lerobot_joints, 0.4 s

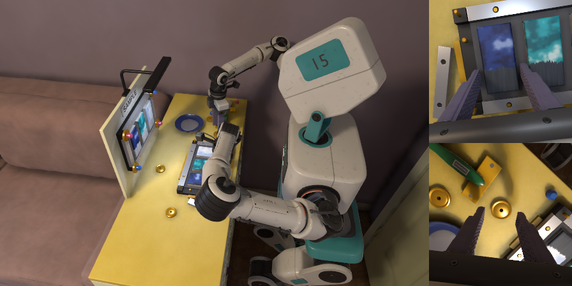R joints 133 51 -125 109 -66 82 16, 425 -260 49, 1 0 -100, -53 85 0, 53. L joints 119 18 -104 114 -80 76 -85, 400 29 32, 25 0 -97, 3 -100 0, 65. Torso joints 219. Base. Camera 241 694 884, 15 -71 -69, -98 -20 0
{"right_j1.pos": 133.1, "right_j2.pos": 50.7, "right_j3.pos": -125.2, "right_j4.pos": 108.7, "right_j5.pos": -65.5, "right_j6.pos": 82.3, "right_j7.pos": 16.5, "right_grip.pos": 41, "left_j1.pos": 119.5, "left_j2.pos": 18.4, "left_j3.pos": -103.7, "left_j4.pos": 114.3, "left_j5.pos": -80.5, "left_j6.pos": 76.4, "left_j7.pos": -85.3, "left_grip.pos": 51, "t1.pos": 218.9, "forward.pos": 0.0, "left.pos": 0.0, "turn_left.pos": 0.0}

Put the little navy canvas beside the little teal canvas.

{"right_j1.pos": 133.2, "right_j2.pos": 50.7, "right_j3.pos": -125.2, "right_j4.pos": 108.7, "right_j5.pos": -65.5, "right_j6.pos": 82.3, "right_j7.pos": 16.5, "right_grip.pos": 41, "left_j1.pos": 120.7, "left_j2.pos": 18.9, "left_j3.pos": -102.1, "left_j4.pos": 113.3, "left_j5.pos": -78.4, "left_j6.pos": 78.1, "left_j7.pos": -86.7, "left_grip.pos": 51, "t1.pos": 218.9, "forward.pos": 0.0, "left.pos": 0.0, "turn_left.pos": 0.0}
